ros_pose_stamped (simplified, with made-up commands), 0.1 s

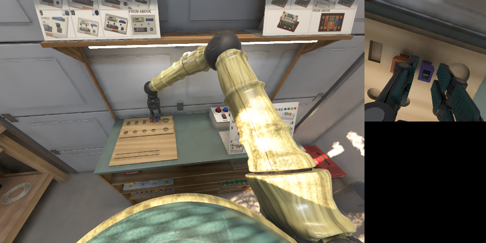R 844 60 912, 0 1 -100, -6 -100 -1, 32. Base. Head -10 44. Camera 131 -14 1521, 71 -12 -69, -17 -98 0
pose: {position: {x: 0.8439, y: 0.0599, z: 0.9125}, orientation: {x: -1.000, y: 0.031, z: 0.001, w: 0.005}}
gripper: {position: 0.0323}
base: {forward: 0.0000, left: 0.0000, turn_left: 0.000}
head: {pan: -0.174, tilt: 0.767}

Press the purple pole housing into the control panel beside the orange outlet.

pose: {position: {x: 0.8441, y: 0.0597, z: 0.9012}, orientation: {x: -0.999, y: 0.031, z: 0.000, w: 0.005}}
base: {forward: -0.0001, left: 0.0000, turn_left: 0.000}
